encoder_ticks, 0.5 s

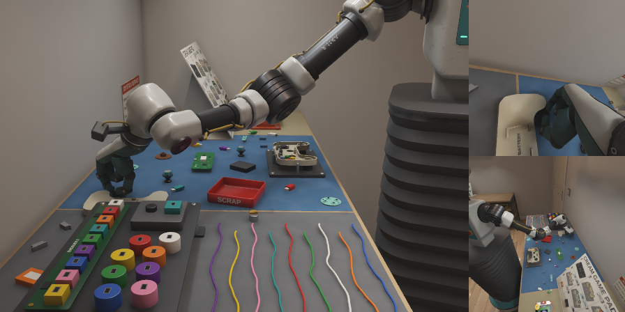R joints 23 42 64 1 -90 89, 389 -666 9, -1 0 -100, -28 -96 1, 2, tips 17 33 106, 18 58 108, 6 44 70, -10 41 62, -21 40 56. Torso joints 339. Base. Camera 1094 -125 372, -88 -35 -31, -37 93 0
2307,2526,2777,2062,1023,3059,2,17,33,106,18,58,108,6,44,70,-10,41,62,-21,40,56,339,0,0,2048

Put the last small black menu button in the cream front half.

2305,2538,2803,2074,998,3055,0,17,35,105,19,56,107,6,44,70,-10,40,62,-21,40,57,339,0,0,2048
